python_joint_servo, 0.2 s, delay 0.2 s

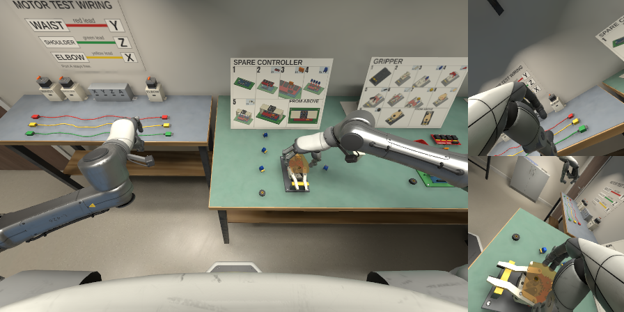R joints 33 66 -52 119 80 -50 -26, 513 -243 929, -1 -3 -100, 24 97 -3, 68, tips 12 10 134, 26 93 135, 7 93 135, -11 47 60. L joints 12 62 -47 134 -20 -74 86, 545 308 1042, 49 9 -87, -85 -16 -50, 12, tips 16 -31 122, 18 -72 123, 6 -47 80, -11 -44 71. Torso joints 844. Base. Head 0 55. Camera 127 0 1531, 57 0 -82, 0 -100 0
right.servo_j([0.568, 1.155, -0.904, 2.085, 1.399, -0.878, -0.460])
right.gripper.move(0.068)
right.move_thumb(0.012, 0.010, 0.134)
right.move_index(0.026, 0.093, 0.135)
right.move_middle(0.007, 0.093, 0.135)
right.move_ring(-0.011, 0.047, 0.060)
left.servo_j([0.203, 1.079, -0.823, 2.347, -0.345, -1.292, 1.496])
left.gripper.move(0.012)
left.move_thumb(0.016, -0.031, 0.122)
left.move_index(0.018, -0.072, 0.123)
left.move_middle(0.006, -0.047, 0.080)
left.move_ring(-0.011, -0.044, 0.071)
torso.move(0.844)
base.move(0.000, 0.000, 0.000)
head.move(0.001, 0.959)

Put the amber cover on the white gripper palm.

right.servo_j([0.563, 1.146, -0.910, 2.076, 1.380, -0.873, -0.453])
right.gripper.move(0.053)
right.move_thumb(0.013, 0.024, 0.133)
right.move_index(0.025, 0.086, 0.135)
right.move_middle(0.007, 0.086, 0.134)
left.move_thumb(0.017, -0.031, 0.122)
left.move_index(0.018, -0.071, 0.123)
head.move(0.003, 0.959)
